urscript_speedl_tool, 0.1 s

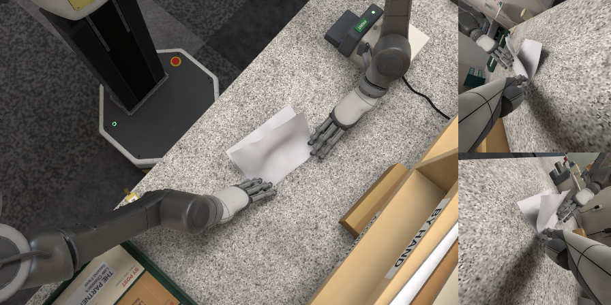R 6 941 60, 11 93 -36, 73 17 66, 40, tips 30 105 101, 29 155 105, 5 166 110, -19 156 105. L 305 940 286, 32 92 -20, 82 -17 54, 39, tips 30 -105 101, 29 -155 104, 4 -166 110, -19 -156 105. Camera 953, -1 97 23, 100 1 0

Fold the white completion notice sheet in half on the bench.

speedl(in_tool([0.000, 0.000, 0.000, 0.00, 0.00, 0.00]), a=5) # right
rq_move(157) # right
set_thumb([0.000, 0.000, 0.000]) # right
set_index([0.000, 0.000, 0.000]) # right
set_middle([0.000, 0.000, 0.000]) # right
set_ring([0.000, 0.000, 0.000]) # right
speedl(in_tool([0.000, 0.000, 0.000, 0.00, 0.00, 0.00]), a=5) # left
rq_move(158) # left
set_thumb([0.000, 0.000, 0.000]) # left
set_index([0.000, 0.000, 0.000]) # left
set_middle([0.000, 0.000, 0.000]) # left
set_ring([0.000, 0.000, 0.000]) # left
